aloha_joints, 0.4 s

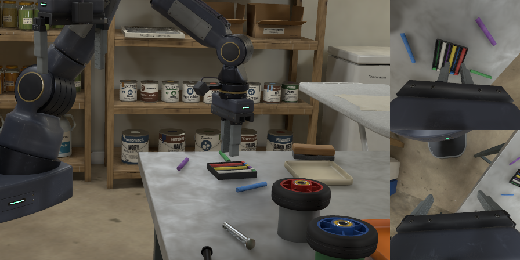R joints -69 35 -31 71 2 92 40, 370 75 265, 0 0 -100, 0 100 0, 110. L joints 22 19 -12 93 -15 58 48, 402 471 52, 0 0 -100, -96 27 0, 26. Torso joints 456. Camera 1371 -571 430, -70 67 -23, 69 73 4
[0.392, 0.339, -0.211, 1.615, -0.259, 1.013, 0.832, 0.24, -1.202, 0.609, -0.546, 1.234, 0.037, 1.605, 0.700, 1.00, 0.456]

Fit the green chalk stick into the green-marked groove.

[0.389, 0.301, -0.280, 1.634, -0.228, 1.006, 1.064, 0.24, -1.202, 0.609, -0.546, 1.234, 0.037, 1.604, 0.700, 1.00, 0.456]
